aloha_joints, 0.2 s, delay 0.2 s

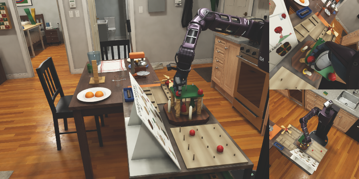R joints 109 5 -130 80 107 -78 153, 523 -32 166, 0 26 -97, 2 -97 -26, 19, tips 12 23 104, 20 54 105, 5 55 105, -9 36 47, -18 35 43. Torso joints 755. Base. Camera 792 913 617, -5 -91 -40, -100 8 -5
[1.897, 0.093, -2.269, 1.401, 1.868, -1.353, 2.676, 0.23, 0.012, 0.023, 0.104, 0.020, 0.054, 0.105, 0.005, 0.055, 0.105, -0.009, 0.036, 0.047, -0.018, 0.035, 0.043, 0.755, 0.000, 0.000, 0.000]

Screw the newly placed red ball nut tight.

[1.947, -0.061, -2.521, 1.204, 2.373, -1.325, 3.021, 0.05, 0.014, 0.034, 0.101, 0.019, 0.049, 0.103, 0.005, 0.050, 0.103, -0.009, 0.036, 0.047, -0.018, 0.035, 0.043, 0.755, 0.000, 0.000, 0.000]
